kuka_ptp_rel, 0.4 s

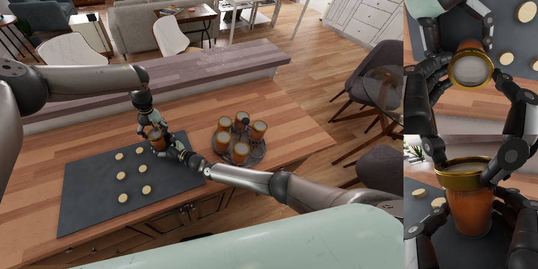R joints 28 16 -73 68 17 7 129, 620 104 52, 70 70 -13, 71 -71 0, 63, tips 0 -40 145, 23 41 147, 0 41 147, -23 40 146. L joints 96 9 -127 66 -59 20 76, 627 110 119, -1 0 -100, -27 96 0, 65, tips 0 41 145, 23 -35 146, 0 -41 147, -23 -34 146. Torso joints 931. Base. Camera 128 -14 739, 58 -12 -80, -19 -98 0

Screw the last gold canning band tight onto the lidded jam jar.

R: PTP_REL {A1 0.34, A2 0.25, A3 -0.56, A4 0.43, A5 0.34, A6 -0.43, A7 0.42}
R: GRIP(48.2)
L: PTP_REL {A1 2.50, A2 -1.23, A3 -5.06, A4 2.02, A5 4.79, A6 2.49, A7 -43.76}
L: GRIP(50.1)
SET_torso({t1 -2.0})
